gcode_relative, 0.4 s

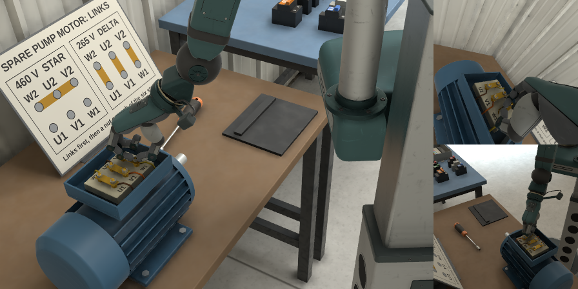R 39 542 206, -6 10 -99, 8 99 10, 0, tips 19 35 106, 19 56 108, 7 44 72. Base. Camera -720 336 868, 77 5 -64, 1 -100 -6

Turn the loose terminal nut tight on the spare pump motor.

G91 G1 X0.0 Y0.0 Z0.0 A0.0 B0.0 C0.0 S3.9
M100 (thumb) -7.4 -1.4 -0.3
M100 (index) 5.9 2.1 -0.5
